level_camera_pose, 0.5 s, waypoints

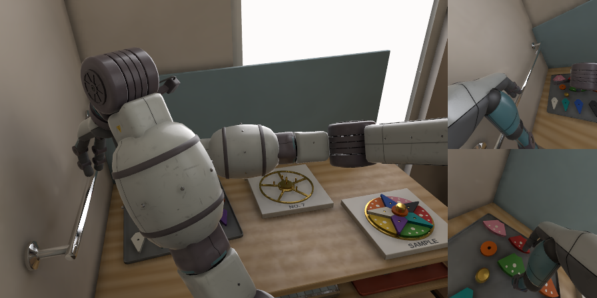R -188 666 856, 0 100 2, -25 -2 97, 42, tips 22 15 153, 22 101 154, 8 54 93. L -237 363 542, 0 100 0, 81 0 -59, 119, tips 21 14 152, 30 -130 154, 6 -130 154. Base. Camera 723, -3 50 87, 100 5 0
R453667464500600502475498597042t500500500i500500500m500500500 L441591385500600500581500441119t500500500i500500500m500500500 B500500500

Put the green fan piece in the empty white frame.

R452674464500600502475498597041t500501500i499500500m501500500 L441591386500600500581500441119
